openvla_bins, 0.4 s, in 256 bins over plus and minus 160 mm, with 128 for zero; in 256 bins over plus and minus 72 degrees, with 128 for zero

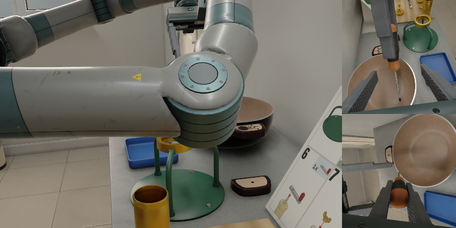R 92 -144 863, -8 54 84, -5 83 -55, 29. L 75 -138 915, 16 91 -38, -98 10 -17, 96. Base. Camera 383, -4 -95 -32

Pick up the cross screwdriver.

146 122 103 107 158 158 0 160 155 103 122 129 127 192 128 128 128
